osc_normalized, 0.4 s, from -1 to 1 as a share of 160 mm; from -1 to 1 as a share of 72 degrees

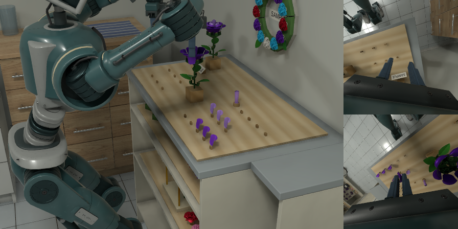R 406 -127 233, -8 -17 -98, 41 90 -18, 9. L 445 323 180, 1 -1 -100, 54 84 0, 41. Base. Camera -158 -1390 713, 32 83 -45, 93 -37 -2

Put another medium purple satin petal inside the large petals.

[0.124, 0.443, 0.270, -0.001, 0.001, 0.613, 0.88, 0.000, 0.000, 0.000, 0.000, 0.000, 0.000, 0.25, 0.000, 0.000, 0.000]
